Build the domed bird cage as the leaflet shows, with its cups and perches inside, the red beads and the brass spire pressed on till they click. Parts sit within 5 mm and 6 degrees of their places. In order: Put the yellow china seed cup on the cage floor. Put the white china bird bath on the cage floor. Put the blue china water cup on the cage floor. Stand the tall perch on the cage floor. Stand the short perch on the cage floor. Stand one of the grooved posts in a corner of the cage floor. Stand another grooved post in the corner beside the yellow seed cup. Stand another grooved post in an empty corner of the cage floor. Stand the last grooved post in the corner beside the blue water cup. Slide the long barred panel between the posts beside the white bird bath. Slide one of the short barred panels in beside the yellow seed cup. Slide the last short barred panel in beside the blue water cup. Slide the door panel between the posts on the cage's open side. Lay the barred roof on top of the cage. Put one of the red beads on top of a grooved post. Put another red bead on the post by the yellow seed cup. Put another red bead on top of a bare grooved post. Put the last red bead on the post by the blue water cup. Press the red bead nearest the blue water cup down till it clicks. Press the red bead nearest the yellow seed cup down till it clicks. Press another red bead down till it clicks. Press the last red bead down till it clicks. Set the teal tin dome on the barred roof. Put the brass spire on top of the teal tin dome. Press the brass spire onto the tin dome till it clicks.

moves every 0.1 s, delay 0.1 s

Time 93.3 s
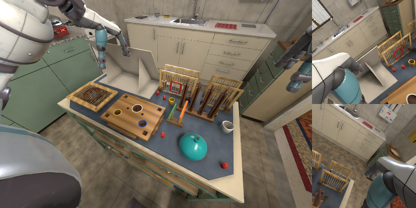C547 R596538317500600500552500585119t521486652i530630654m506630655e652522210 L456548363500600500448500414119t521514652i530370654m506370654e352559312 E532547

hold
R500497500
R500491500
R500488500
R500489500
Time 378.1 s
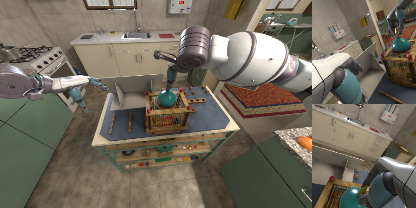C546 R517578361484599504514498599004t521540653i524573655m508556579e635548317 L425587344525596515454525415119t521514652i530371654m505370655e335536221 E486546

Rt500499500i500501500
hold
Rt500499500
Ri500501500
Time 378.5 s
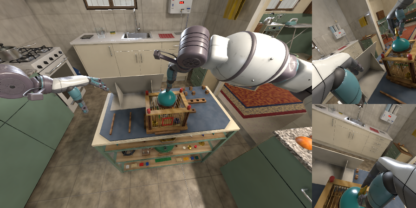C546 R517578361484599504514498599007t522538653i524575655m509556578e635548317 L425587344525596515454525415119t521514652i530371654m505370655e335536221 E486546

Rt500495500i499505500m500500501
Rt500492500i499510499m500501504
Rt500494500i499508499m500499506
Rt500498500i499505500m500498509
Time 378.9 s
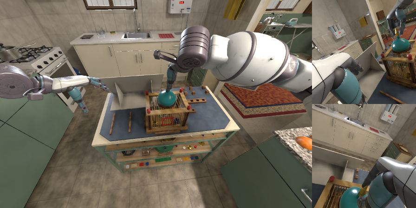C546 R517578361484599504514498599016t521532653i523582654m509557581e635548317 L425587344525596515454525415119t521514652i530371654m505370655e335536221 E486546

Rm500499505
Rm500500503
Ri500499500m500500503
Rm500500503
Rm500500503
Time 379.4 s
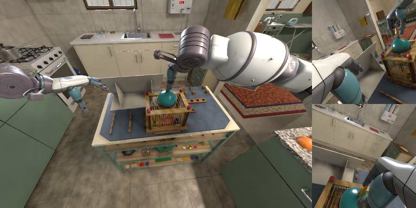C546 R517578361484599504514498599018t521532653i523585655m509555588e635548317 L425587344525596515454525415119t521514652i530371654m505370655e335536221 E486546

Rm500500503
hold
R500498499
R500493499
R499490500
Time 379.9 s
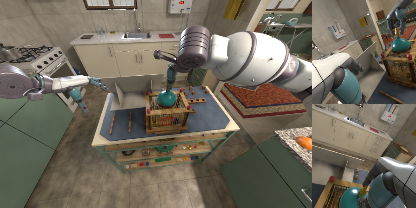C546 R517578361484599504514498599017t521532653i523584655m509555592e635548317 L425587344525596515454525415119t521514652i530371654m505370655e335536221 E486546

R499490500
R500493500
hold
R500499500
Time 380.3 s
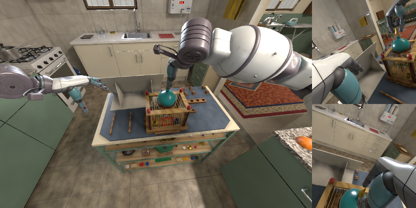C546 R517574361484599504514498599017t521532653i523584655m509555592e634547318 L425587344525596515454525415119t521514652i530371654m505370655e335536221 E486546

hold
hold
Rt500503500i500497500
Rt500504500i501495500
Rt500504500i501495500
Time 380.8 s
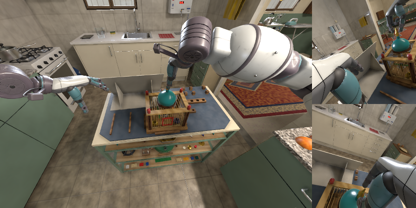C546 R517574361484599504514498599015t522533653i523583655m509555593e634547318 L425587344525596515454525415119t521514652i530371654m505370655e335536221 E486546

Rt500503500i501495500
Rt500503500i500495500
Rt500503500i500495500
Rt499503500i500495500
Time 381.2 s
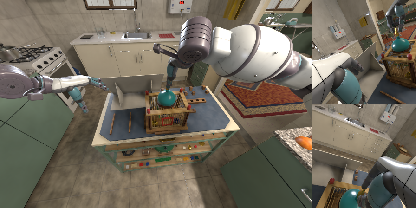C546 R517574361484599504514498599008t522537653i524576655m509555593e634547318 L425587344525596515454525415119t521514652i530371654m505370655e335536221 E486546

Rt500503500i501495500
Rt500504500i501495500
Rt500504500i501495500
Rt500504500i499500500
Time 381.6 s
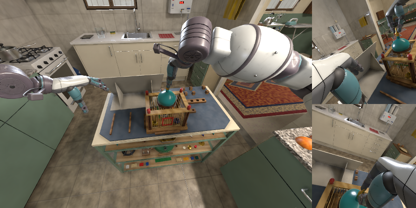C546 R517574361484599504514498599001t522541653i525571655m509555593e634547318 L425587344525596515454525415119t521514652i530371654m505370655e335536221 E486546

Rt500501500i500497499
Rt500505498i501492497m500500498
Rt501509497i502488496m500499496
R500503500t501511497i502488496
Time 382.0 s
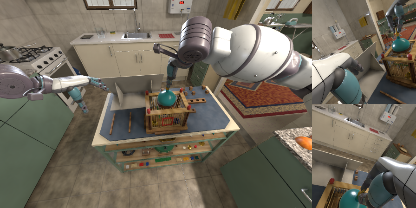C546 R517574361484599504514498599000t521542653i524569655m509555591e634547318 L425587344525596515454525415119t521514652i530371654m505370655e335536221 E486546

R500508500m500500496
R500512500m500500496e502501498
R500515500m500500496
R500517500m500500496
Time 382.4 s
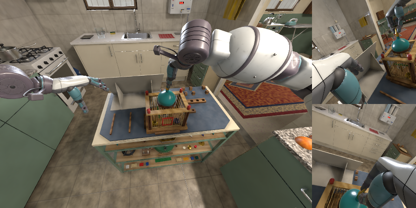C546 R517575362484599505514498599000t521543653i525569655m509554586e634547318 L425587345525596515454525415119t521514652i530371654m505370655e335536221 E486546

hold
Rm500500496
hold
Rm500501497
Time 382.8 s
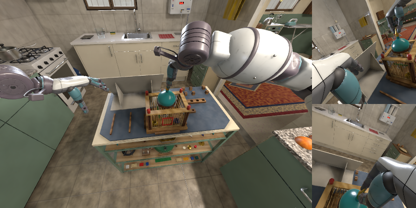C546 R517575362484599505514497599000t521543653i525569655m509554581e635547318 L425587345525596515454525415119t521514652i530371654m505370655e335536221 E486546

R500512500
R499507500
R499502500
R499497500
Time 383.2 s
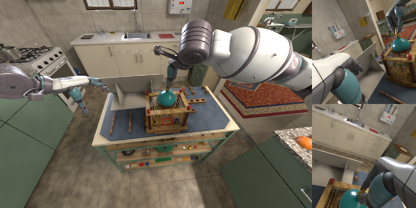C546 R517575361484599504514498599000t521543653i525569655m509555579e634547318 L425587345525596515454525415119t521514652i530371654m505370655e335536221 E486546

R500495500
hold
hold
hold
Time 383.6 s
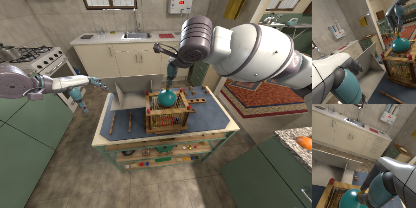C546 R517573361484599504514498599000t521542653i525568655m509555579e634546318 L425587344525596515454525415119t521514652i530371654m505370655e335536221 E486546

hold
R500502500
R500503500
R500503500
R500501500
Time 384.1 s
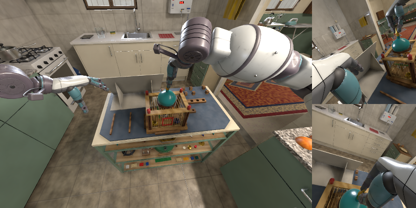C546 R517574361484599504514498599000t521542653i525568655m509555579e634546318 L425587344525596515454525415119t521514652i530371654m505370655e335536221 E486546

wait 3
Rt501506498i501495498
Rt500499500i500499500
Ri500501500
hold
Rt500499500i500501500
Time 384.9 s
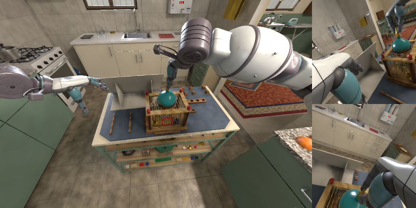C546 R517574361484599504514498599001t520541653i524570655m509555579e634546318 L425587344525596515454525415119t521514652i530371654m505370655e335536221 E486546

Ri500501500
Rt500495500i499505500m500500501
Rt501492500i498512499m500499506
Rt501491500i498513499m500499505
Rt501495500i499509500m500497506
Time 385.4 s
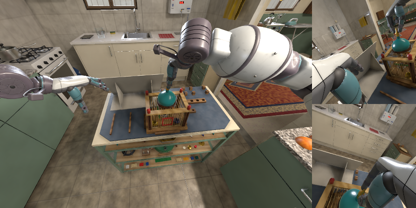C546 R517574361484599504514498599009t520536653i524576655m509555581e634546318 L425587344525596515454525415119t521514652i530371654m505370655e335536221 E486546

Rm500500507
hold
Rm500502505
hold
